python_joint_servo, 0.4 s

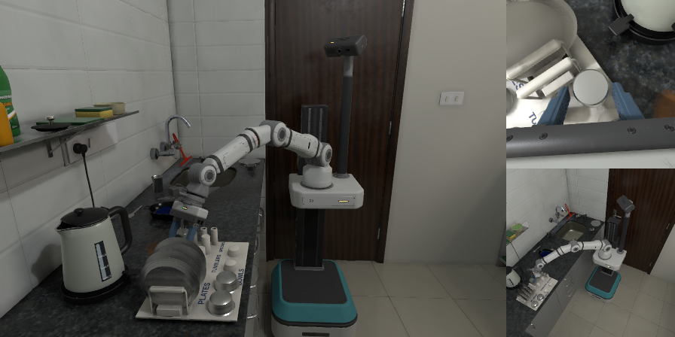R joints 37 62 46 5 39 -10, 747 -510 928, 47 -28 -84, -51 -86 1, 57. Torso joints 467. Base. Camera 1587 -224 1419, -96 -6 -29, -6 100 -2
arm.servo_j([0.654, 1.076, 0.810, 0.096, 0.682, -0.178])
arm.gripper.move(0.057)
torso.move(0.467)
base.move(0.000, 0.000, 0.000)

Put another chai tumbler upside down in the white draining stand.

arm.servo_j([0.695, 0.965, 0.828, 0.057, 0.885, -0.307])
